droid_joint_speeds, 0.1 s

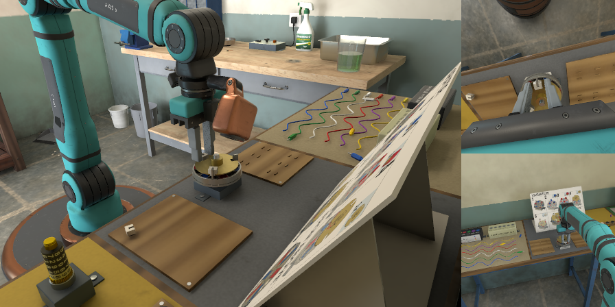R joints 8 -2 105 0 77 -2, 627 -82 72, 0 0 -100, 11 99 0, 26. Camera 1003 -559 371, -49 75 -45, 85 53 -3

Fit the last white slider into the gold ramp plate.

[0.00, 0.00, 0.00, 0.00, 0.00, 0.00, 0.76]
